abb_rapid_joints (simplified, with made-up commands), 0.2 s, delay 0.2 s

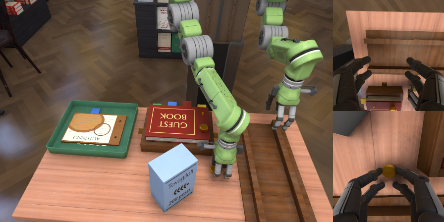R joints -22 33 27 27 147 105 -13, 597 16 860, 0 0 -100, -100 -4 0, 26, tips 19 -20 148, 18 22 148, -18 17 146, -18 -16 146. L joints 1 -33 83 65 65 -154 -114, 435 205 984, 0 -1 -100, 100 4 0, 79, tips 18 48 146, 18 -48 146, -18 -48 147, -18 48 146. Torso joints 776. Base. Camera 1095 -113 1609, -71 -9 -69, -12 99 0
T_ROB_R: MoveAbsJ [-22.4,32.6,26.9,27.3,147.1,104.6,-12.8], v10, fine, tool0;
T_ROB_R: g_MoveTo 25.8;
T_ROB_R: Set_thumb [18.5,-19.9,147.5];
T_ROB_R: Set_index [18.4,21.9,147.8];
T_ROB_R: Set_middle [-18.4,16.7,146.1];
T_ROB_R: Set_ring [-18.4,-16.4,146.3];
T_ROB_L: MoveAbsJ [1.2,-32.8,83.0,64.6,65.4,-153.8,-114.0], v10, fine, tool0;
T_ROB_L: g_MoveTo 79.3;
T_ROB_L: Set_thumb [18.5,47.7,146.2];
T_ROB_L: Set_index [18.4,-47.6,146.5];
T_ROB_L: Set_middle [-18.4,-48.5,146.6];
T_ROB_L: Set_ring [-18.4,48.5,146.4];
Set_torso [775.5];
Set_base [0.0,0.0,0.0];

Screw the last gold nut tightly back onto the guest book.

T_ROB_R: MoveAbsJ [-22.4,32.5,26.9,27.3,147.1,104.6,-12.8], v10, fine, tool0;
T_ROB_R: g_MoveTo 8.0;
T_ROB_R: Set_thumb [18.5,15.5,125.5];
T_ROB_R: Set_index [18.4,-27.5,114.1];
T_ROB_R: Set_middle [-18.4,-24.5,118.8];
T_ROB_R: Set_ring [-18.4,25.2,118.0];
T_ROB_L: g_MoveTo 79.4;
T_ROB_L: Set_thumb [18.5,47.8,146.2];
T_ROB_L: Set_index [18.4,-47.9,146.5];
T_ROB_L: Set_middle [-18.4,-48.4,146.7];
T_ROB_L: Set_ring [-18.4,48.6,146.3];
Set_base [-0.1,-0.1,0.0];
